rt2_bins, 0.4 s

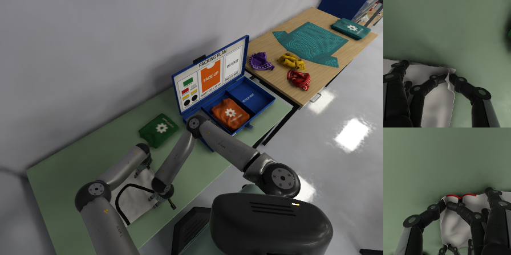R 392 44 18, 19 5 -98, 0 100 5, 0, tips 0 -12 143, 23 78 145, 0 6 143, -23 77 145. L 601 34 18, 21 6 -98, 0 -100 -6, 0, tips 0 12 144, 23 -78 145, 0 -5 143, -23 -78 145. Base. Camera 163 70 1053, 38 -36 -85, -66 -75 3

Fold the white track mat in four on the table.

0 128 130 135 128 128 128 255 128 128 128 128 128 128 128 128 128 128 128 128 128 131 136 128 128 128 255 128 129 129 128 129 129 128 126 130 128 129 129 128 128 128
